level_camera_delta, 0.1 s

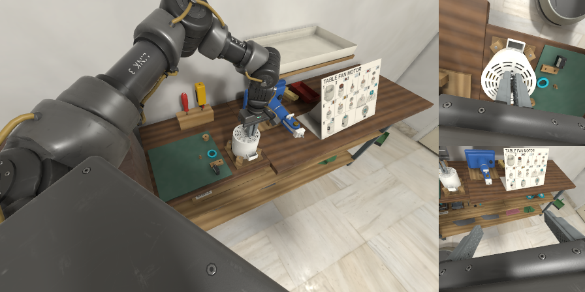R 535 272 56, 4 56 83, 91 -35 20, 110. L 126 535 487, -1 100 0, -91 -1 -41, 7. Base. Head 33 52. Camera 712, 0 79 62, 100 0 0

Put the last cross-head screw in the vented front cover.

R499500499 L499502499500499499493 B500500500
